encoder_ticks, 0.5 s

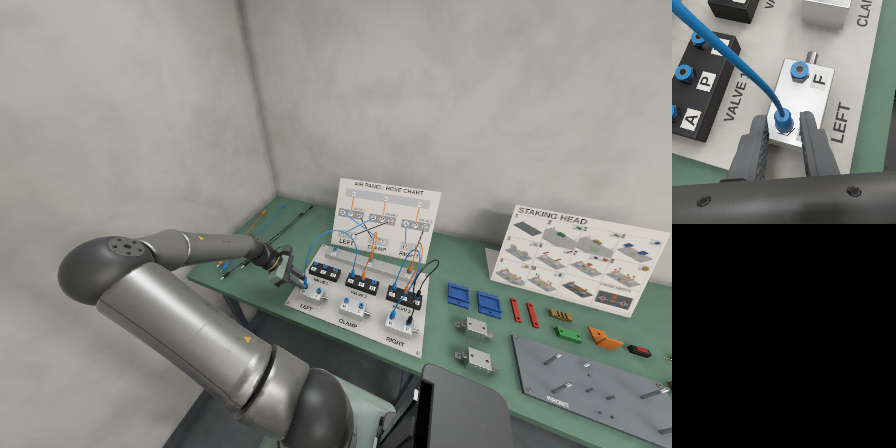R joints -7 53 -57 116 8 49 109, 269 -327 74, -61 -23 -76, -36 93 0, 24. Torso joints 507. Base. Head -67 39. Camera -33 71 730, 31 -71 -63, -92 -40 0
1970,2654,1401,3369,2143,2605,3284,24,507,0,0,2048,1291,2491

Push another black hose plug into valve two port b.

1959,2634,1393,3362,2138,2620,3279,24,507,0,0,2048,1291,2491
